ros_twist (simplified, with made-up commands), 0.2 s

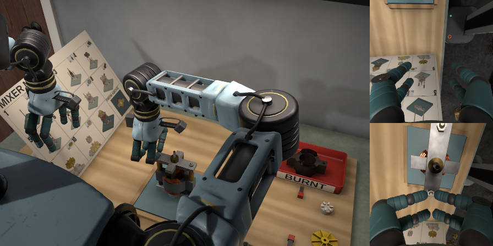R 456 -18 143, 0 0 -100, -100 -10 0, 9, tips 19 -13 108, 19 12 108, -19 9 107, -19 -9 107. L 391 194 215, 1 -1 -100, -100 6 -1, 74, tips 18 45 131, 19 -45 131, -19 -45 131, -19 45 131. Base. Camera -116 -324 780, 72 27 -64, 34 -94 -1

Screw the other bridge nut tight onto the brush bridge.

right_twist: {linear: {x: -0.032, y: -0.018, z: -0.002}, angular: {x: 0.00, y: 0.00, z: 2.10}}
right_gripper: {position: 0.009}
right_thumb: {thumb_x: 0.000, thumb_y: -0.002, thumb_z: 0.005}
right_index: {index_x: 0.000, index_y: 0.000, index_z: 0.000}
right_middle: {middle_x: 0.000, middle_y: 0.016, middle_z: 0.004}
right_ring: {ring_x: 0.000, ring_y: -0.014, ring_z: 0.007}
left_twist: {linear: {x: 0.000, y: 0.000, z: 0.000}, angular: {x: 0.00, y: 0.00, z: 0.00}}
left_gripper: {position: 0.075}
left_thumb: {thumb_x: 0.000, thumb_y: 0.000, thumb_z: 0.000}
left_index: {index_x: 0.000, index_y: 0.000, index_z: 0.000}
left_middle: {middle_x: 0.000, middle_y: 0.000, middle_z: 0.000}
left_ring: {ring_x: 0.000, ring_y: 0.000, ring_z: 0.000}
cmd_vel: {linear: {x: 0.000, y: 0.000}, angular: {z: 0.00}}
